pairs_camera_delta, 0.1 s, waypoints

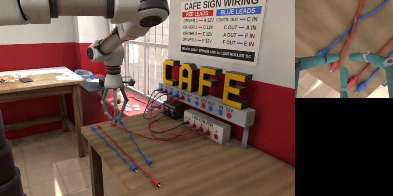R -140 92 997, 0 95 30, -75 20 -63, 24, tips 0 -18 200, 16 9 200, -16 9 200. Base. Camera 433, 0 -95 -30

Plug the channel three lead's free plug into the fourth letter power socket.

position x=+0 y=+6 z=+4 rotation rx=+0.0 ry=+0.3 rz=+0.0 grip=+1 thumb thumb_x=+0 thumb_y=+0 thumb_z=+0 index index_x=+1 index_y=+0 index_z=+0 middle middle_x=+0 middle_y=+0 middle_z=+0 | base forward=+0 left=+0 turn_left=+0.0
